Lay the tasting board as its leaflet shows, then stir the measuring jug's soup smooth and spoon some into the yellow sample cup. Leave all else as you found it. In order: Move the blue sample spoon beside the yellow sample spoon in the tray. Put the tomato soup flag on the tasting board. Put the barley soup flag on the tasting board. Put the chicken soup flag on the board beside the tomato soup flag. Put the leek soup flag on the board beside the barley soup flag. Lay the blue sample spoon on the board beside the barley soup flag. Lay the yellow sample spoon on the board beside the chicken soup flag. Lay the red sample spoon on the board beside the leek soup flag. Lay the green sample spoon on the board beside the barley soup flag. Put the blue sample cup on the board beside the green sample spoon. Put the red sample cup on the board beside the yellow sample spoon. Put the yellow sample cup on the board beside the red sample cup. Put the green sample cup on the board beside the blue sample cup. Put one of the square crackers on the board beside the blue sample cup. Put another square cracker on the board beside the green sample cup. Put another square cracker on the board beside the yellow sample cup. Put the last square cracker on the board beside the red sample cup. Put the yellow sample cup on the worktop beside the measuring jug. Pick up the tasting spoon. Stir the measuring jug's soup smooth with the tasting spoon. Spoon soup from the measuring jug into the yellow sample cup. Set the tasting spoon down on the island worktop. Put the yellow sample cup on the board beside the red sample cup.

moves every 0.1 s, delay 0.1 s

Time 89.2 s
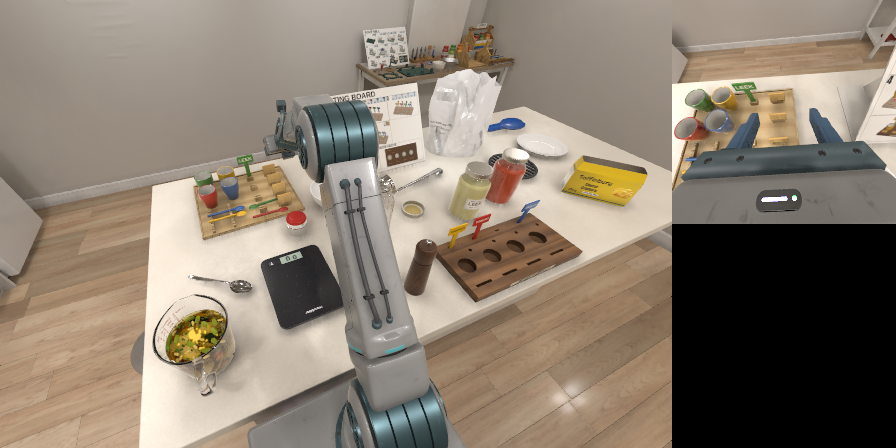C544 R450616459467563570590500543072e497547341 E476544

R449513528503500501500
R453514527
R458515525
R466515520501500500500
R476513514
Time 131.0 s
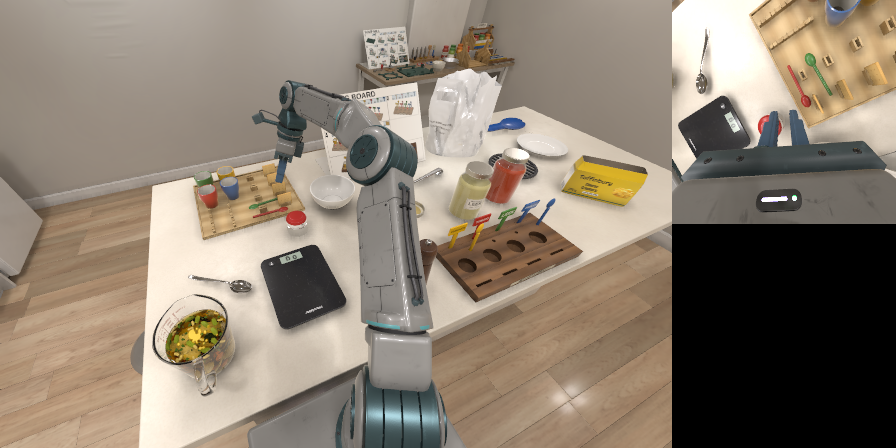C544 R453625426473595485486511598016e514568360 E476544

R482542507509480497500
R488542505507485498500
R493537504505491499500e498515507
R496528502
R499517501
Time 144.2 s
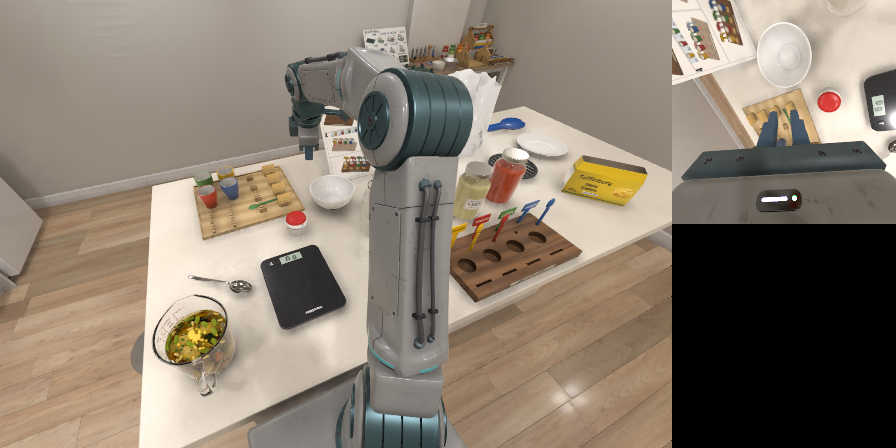C544 R476602427494593535511536407018e520532326 E476544

R453520523496491485500
R455526522496491485500
R459533519496492484500
R465540517496492484500
R471546515496491486500
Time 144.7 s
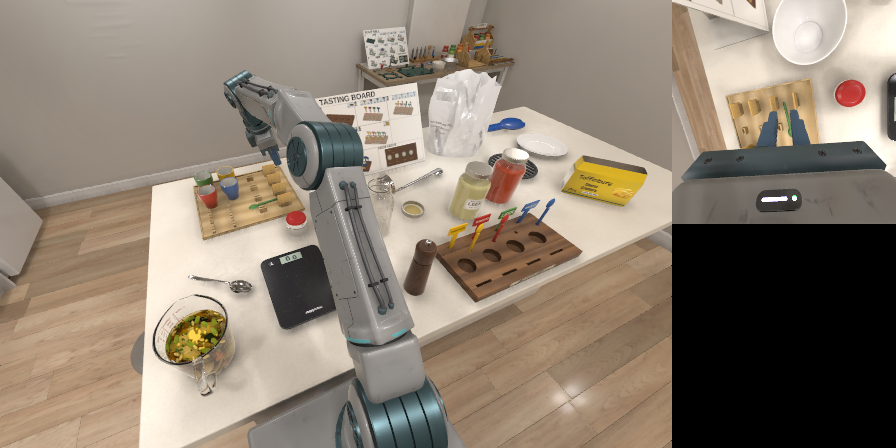C544 R452616439517594528535521409018e495556348 E476544

R478550512497492488500
R485550508498494490500
R490548505499496493500
R494541503499498496500
R498530502
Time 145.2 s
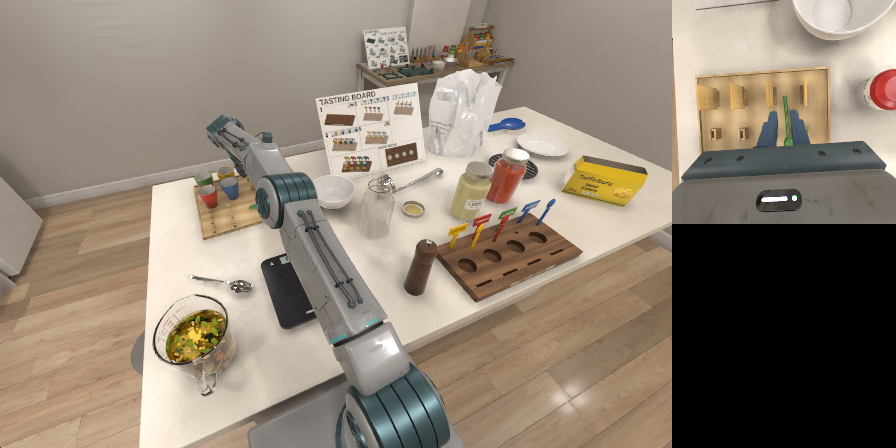C544 R443642443531591526548509412018e476584356 E476544

R498518501
R500507501
hold
hold
hold
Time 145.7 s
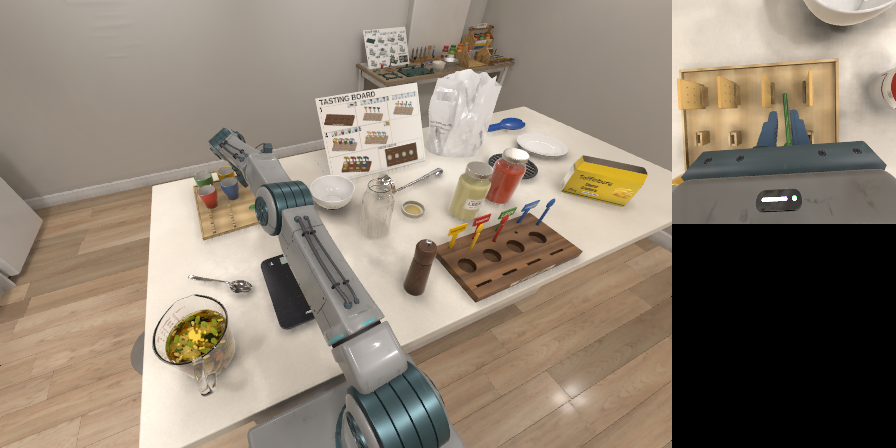C544 R442649444532591526548508413018e474590357 E476544

R501503500500499500500
R502507500
R502511500
R501514500
R501514500e504504503
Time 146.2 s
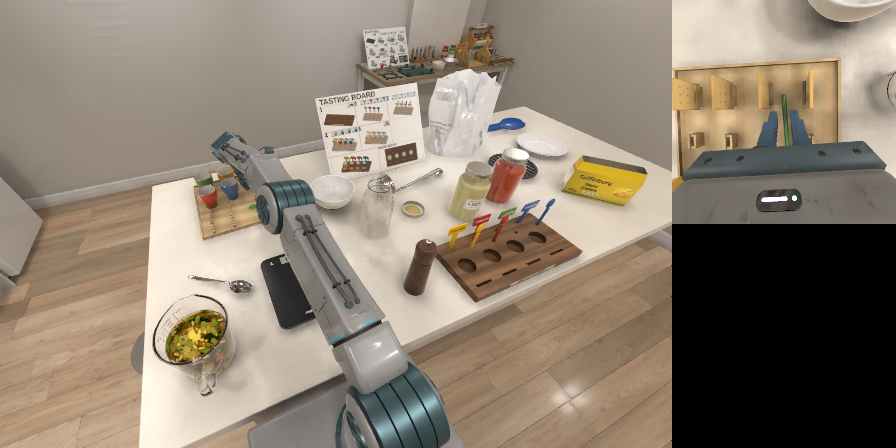C544 R443652444532591526549508413018e475589357 E476544

R500512501
R500507501
R500502500500499500482
hold
R500500500
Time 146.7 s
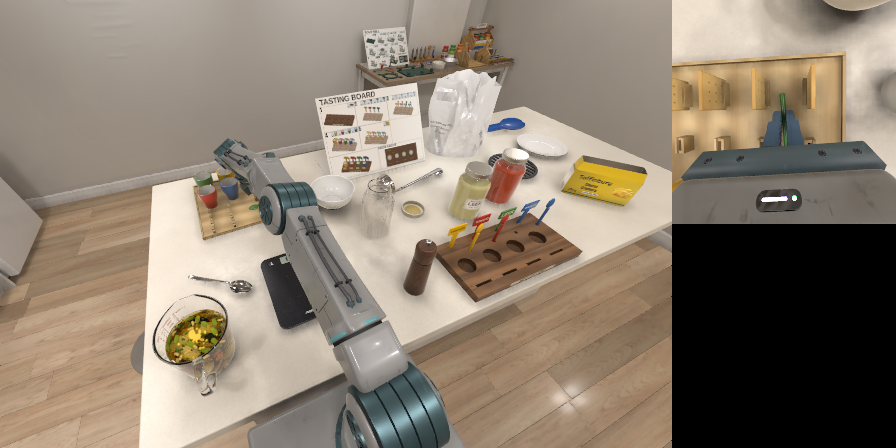C544 R443656444532591526549508413007e476591358 E476544

hold
R500499500
R500495500
R500489500
R501483500
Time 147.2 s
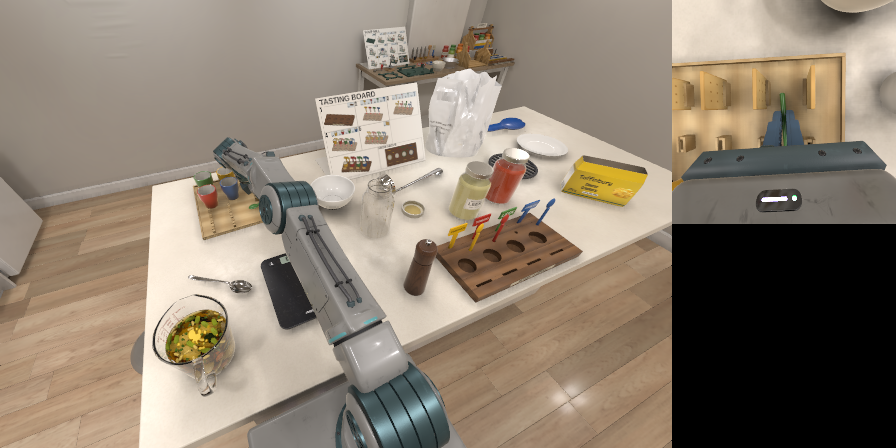C544 R443655444532591526549508413006e476590358 E476544

R504480500
R511478499500501501500
R520477498
R532476497501503504500
R543477496502505507500
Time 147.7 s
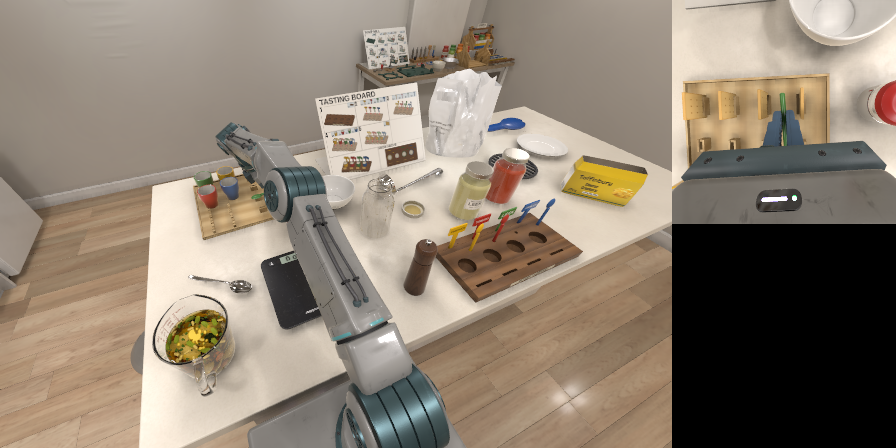C544 R449644444531591527548509413006e480581357 E476544

R551478495503508510500
R553479494504510512500e551454486
R554480493504511513500
R555481492504511514500
R554482492504511514500
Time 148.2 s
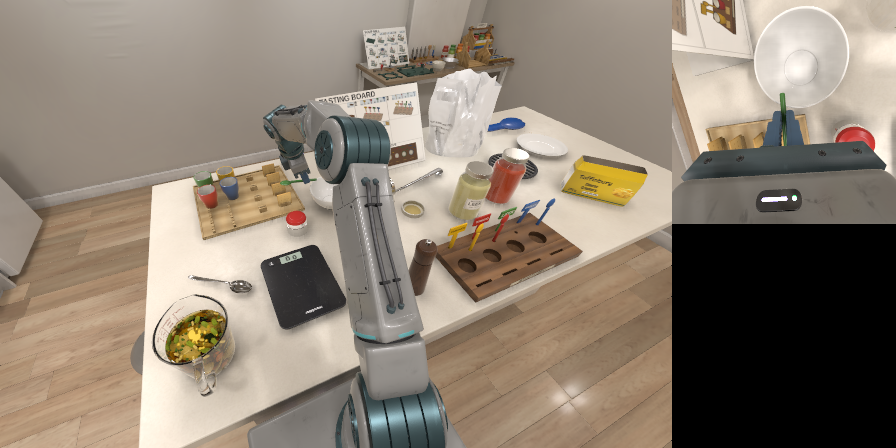C544 R477632441516594529530524407007e505555350 E476544

R554482492505511514500
R555483491505511514500
R555484490504511514500e542480474
R555484490504511514500
R556484491505511515500
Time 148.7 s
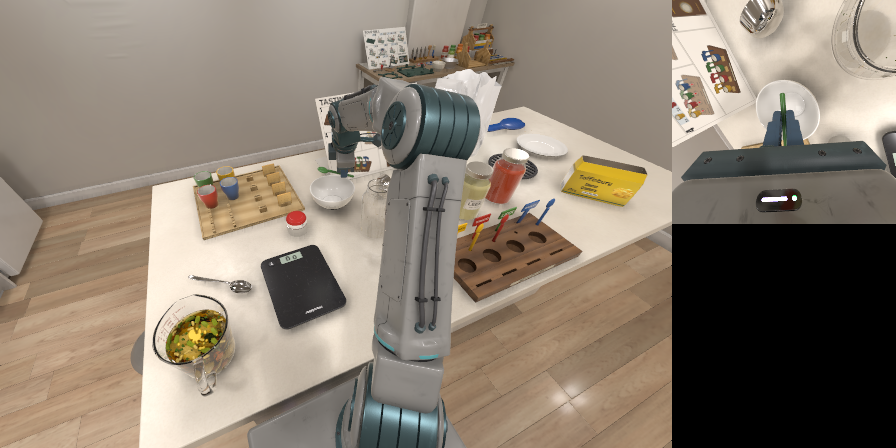C544 R507623436498593536502536407006e528540336 E476544

R555485489505511515500
R555486489504510514500
R555487489504510514500
R556487488505511514500e535498474
R556487487505511514500e535501474
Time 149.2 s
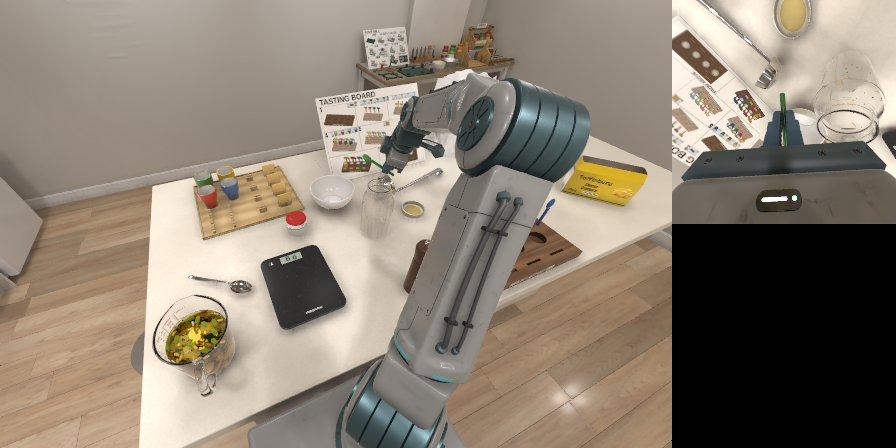C544 R537615431482587546473541413006e547535322 E476544

R556488487505511514500e534503475
R556490487505511514500e533506476
R557491486505511514500e533508477
R557493485505511514500e533511478
R556494485505511514500e533513478
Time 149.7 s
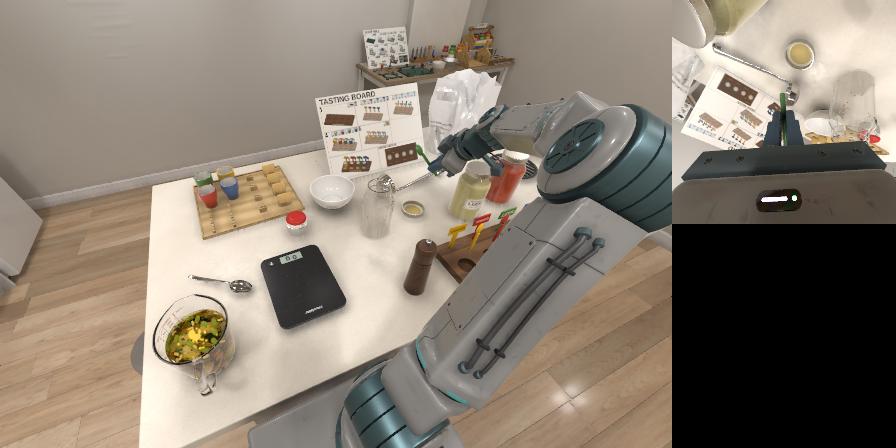C544 R568609423471576559445537425007e565537309 E476544

R556497484505511514500
R557499484505511514500
R557502483505510514500
R556506483505510514500
R555511483505511514500
